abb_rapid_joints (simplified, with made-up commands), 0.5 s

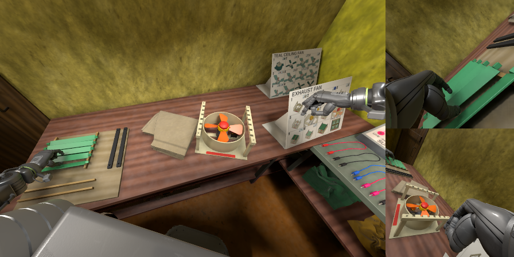R joints 93 63 -92 79 134 -56 -49, 580 -283 1083, 6 30 -95, 58 77 27, 0, tips 18 37 68, 15 40 104, 5 36 63, -8 34 56, -18 32 50. L joints 121 128 -139 80 -26 10 94, 280 694 846, 40 18 -90, -82 -37 -44, 17, tips 12 -18 105, 13 -60 105, 5 -36 63, -8 -34 56, -18 -33 50. Torso joints 747. Base. Head 14 49. Camera 128 20 1414, 64 16 -75, 24 -97 0
T_ROB_R: MoveAbsJ [93.1,63.0,-91.5,79.0,133.9,-56.2,-48.5], v10, fine, tool0;
T_ROB_R: g_MoveTo 0.0;
T_ROB_R: Set_thumb [18.1,36.7,67.5];
T_ROB_R: Set_index [14.5,39.7,104.2];
T_ROB_R: Set_middle [4.7,36.5,62.8];
T_ROB_R: Set_ring [-8.4,33.6,55.8];
T_ROB_R: Set_little [-18.4,32.4,50.1];
T_ROB_L: MoveAbsJ [121.0,128.3,-139.5,80.5,-25.6,10.4,94.2], v10, fine, tool0;
T_ROB_L: g_MoveTo 17.5;
T_ROB_L: Set_thumb [12.4,-18.2,104.5];
T_ROB_L: Set_index [13.0,-60.1,105.5];
T_ROB_L: Set_middle [5.4,-36.3,62.7];
T_ROB_L: Set_ring [-8.2,-33.8,55.5];
T_ROB_L: Set_little [-17.7,-32.5,50.2];
Set_torso [746.9];
Set_base [0.0,0.0,0.0];
Set_head [14.2,48.7];

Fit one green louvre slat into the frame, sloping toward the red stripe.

T_ROB_R: MoveAbsJ [93.1,63.0,-91.5,79.1,133.9,-56.2,-48.5], v10, fine, tool0;
T_ROB_R: Set_thumb [18.3,36.9,68.4];
T_ROB_R: Set_index [15.0,39.4,104.8];
T_ROB_R: Set_middle [4.7,36.5,62.7];
T_ROB_R: Set_ring [-8.4,33.6,55.9];
T_ROB_R: Set_little [-18.3,32.4,50.1];
T_ROB_L: MoveAbsJ [124.9,128.0,-142.0,77.3,-25.8,11.9,92.8], v40, fine, tool0;
T_ROB_L: Set_thumb [12.4,-18.0,104.5];
T_ROB_L: Set_index [12.8,-60.7,105.3];
T_ROB_L: Set_middle [5.4,-36.3,62.8];
T_ROB_L: Set_ring [-8.3,-33.9,55.4];
T_ROB_L: Set_little [-17.1,-32.6,50.3];
Set_base [-0.1,0.0,0.0];
